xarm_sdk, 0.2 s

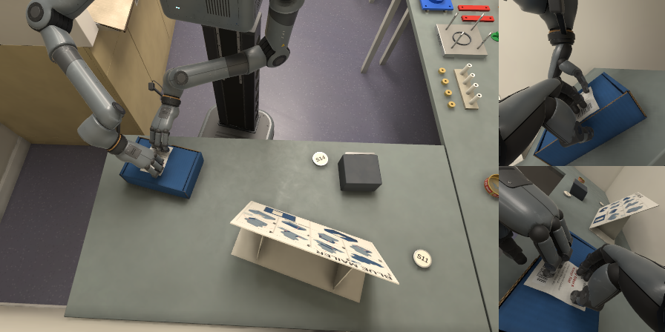R 498 -109 91, -3 -2 -100, 12 99 -2, 29, tips 17 24 123, 26 70 125, 6 69 124, -15 71 121. L 406 -110 82, 39 0 -92, -92 0 -39, 37, tips 16 -20 123, 26 -74 124, 6 -73 125, -15 -73 121. Base. Camera 826 331 1020, -40 -12 -91, -26 97 -1
right.set_servo_cartesian([497.7, -109.3, 90.8, -178.7, -1.8, 173.0])
right.set_gripper_position(259)
right.move_thumb(17.3, 23.9, 123.4)
right.move_index(25.7, 70.4, 124.5)
right.move_middle(5.6, 68.9, 123.7)
right.move_ring(-14.7, 70.6, 121.3)
left.set_servo_cartesian([406.1, -109.7, 82.1, -156.8, -0.2, -89.8])
left.set_gripper_position(331)
left.move_thumb(16.5, -19.8, 123.3)
left.move_index(26.0, -74.0, 124.3)
left.move_middle(5.6, -73.4, 124.5)
left.move_ring(-14.9, -73.4, 121.3)
base.move(0.0, 0.0, 0.0)

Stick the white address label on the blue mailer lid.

right.set_servo_cartesian([496.0, -112.4, 75.4, -177.3, -3.2, 173.0])
right.set_gripper_position(346)
right.move_thumb(17.4, 23.8, 123.4)
right.move_index(25.6, 70.6, 124.8)
right.move_middle(5.6, 88.9, 129.7)
right.move_ring(-15.2, 70.7, 121.3)
left.set_servo_cartesian([408.0, -109.7, 71.2, -154.7, -0.1, -89.8])
left.set_gripper_position(340)
left.move_thumb(16.5, -19.1, 123.3)
left.move_index(26.0, -74.4, 124.2)
left.move_middle(5.6, -73.8, 124.6)
left.move_ring(-15.3, -73.8, 121.3)
